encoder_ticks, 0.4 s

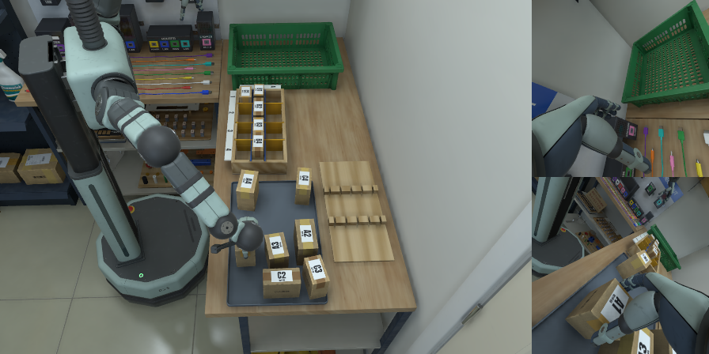R joints 148 63 -41 75 -24 -66 -120, 312 -553 93, 0 -1 -100, 28 96 -1, 80, tips 13 -7 104, 20 86 105, 5 86 105, -8 34 56. L joints 161 -12 -49 133 -29 -2 1, 399 389 282, 1 0 -100, -88 -47 -1, 81, tips 13 10 103, 18 -89 104, 3 -89 105, -11 -90 102. Torso joints 743. Base. Camera 165 -1146 1098, 21 61 -77, 94 -33 0
3733,2762,1585,2896,1771,1299,687,80,13,-7,104,20,86,105,5,86,105,-8,34,56,3879,1913,1486,3563,1721,2030,2056,81,13,10,103,18,-89,104,3,-89,105,-11,-90,102,743,0,0,2048

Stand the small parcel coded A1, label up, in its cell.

3724,2765,1591,2895,1771,1305,684,77,13,-5,104,20,83,105,5,84,105,-8,34,55,3879,1913,1486,3563,1721,2030,2056,81,13,10,103,18,-89,104,3,-89,105,-11,-90,102,743,0,0,2048
